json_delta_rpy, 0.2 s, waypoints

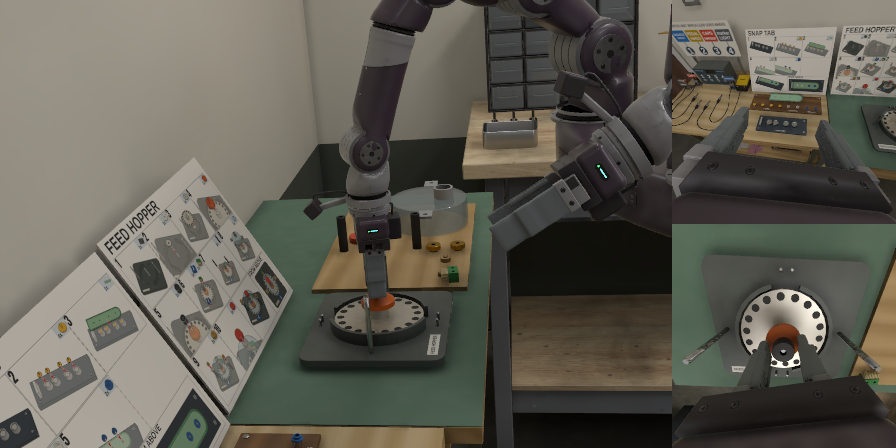R 452 -131 87, 0 1 -100, -12 -99 -1, 38. L 400 349 338, 85 -15 -50, -29 -93 -23, 94. Base. Camera 699 1215 678, -13 -93 -33, -98 18 -10

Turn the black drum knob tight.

{"right": {"position": {"x": 0.0, "y": 0.2, "z": -0.8}, "rotation": {"roll": 0.0, "pitch": 0.1, "yaw": 2.6}}, "left": {"position": {"x": -0.1, "y": 0.0, "z": 0.0}, "rotation": {"roll": 0.1, "pitch": 0.0, "yaw": 0.0}}, "base": {"forward": 0.1, "left": 0.2, "turn_left": 0.0}}
